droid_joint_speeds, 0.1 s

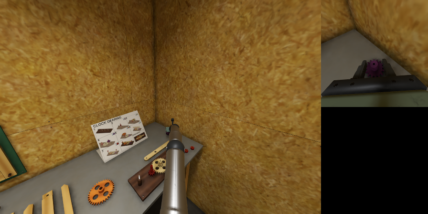R joints 54 70 1 40 37 21 135, 615 -691 52, 65 -50 -58, -61 -79 0, 46. Torso joints 498. Base. Camera -3 82 671, 66 -67 -34, -72 -70 0

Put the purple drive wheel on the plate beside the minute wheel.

[-0.01, 0.25, -0.03, -0.34, -0.01, 0.11, 0.02, 0.58, 0.001, 0.000, 0.000, 0.00]
